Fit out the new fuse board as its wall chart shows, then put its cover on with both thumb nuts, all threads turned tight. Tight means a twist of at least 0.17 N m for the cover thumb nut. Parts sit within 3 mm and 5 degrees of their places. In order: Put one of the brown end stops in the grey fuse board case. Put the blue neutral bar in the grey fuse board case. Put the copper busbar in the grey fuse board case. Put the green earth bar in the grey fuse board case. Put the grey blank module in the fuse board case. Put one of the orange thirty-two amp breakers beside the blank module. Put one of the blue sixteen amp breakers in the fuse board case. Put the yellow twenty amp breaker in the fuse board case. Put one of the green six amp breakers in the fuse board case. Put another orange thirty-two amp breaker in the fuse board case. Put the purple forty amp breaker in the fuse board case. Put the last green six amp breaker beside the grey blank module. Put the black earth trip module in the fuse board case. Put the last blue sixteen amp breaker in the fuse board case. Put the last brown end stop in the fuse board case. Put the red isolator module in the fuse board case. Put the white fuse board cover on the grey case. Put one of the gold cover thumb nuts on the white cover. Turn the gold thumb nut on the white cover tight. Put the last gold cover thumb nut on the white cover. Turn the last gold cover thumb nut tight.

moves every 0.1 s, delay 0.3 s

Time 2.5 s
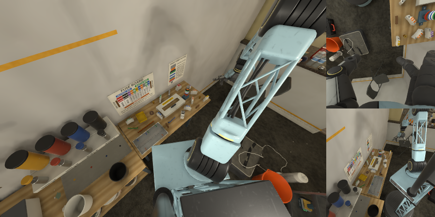C557 R631665411509599505456499590098t500433676i530622660m500554678r470622660e580523331

R467501511500535497500t500509499m500497500
R466501512499536497500t500509500
R466501512499537497500t500508500i500501499m500483498r500501499
R465502512499537497500t500501500i500503497m500499500r500503497
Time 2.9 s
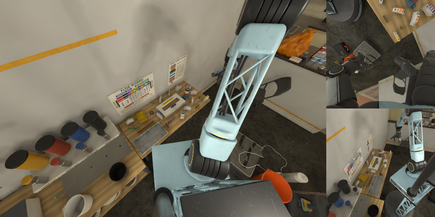C556 R618665416514599501505499600082t500443676i530622660m500548678r470622660e565523337

R465506512498537497500t500502500
R471509510498532497500i500505496r500505496
R482513507499521498500
R492512502500510499500i500503497r500503497
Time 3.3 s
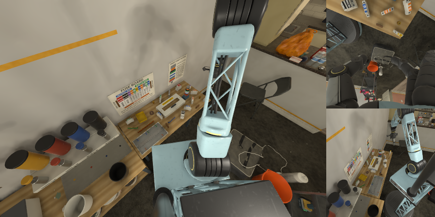C556 R604665420516598491555498584068t500450676i530621660m500541678r470621660e551526345

R498507500500503500500
hold
hold
hold
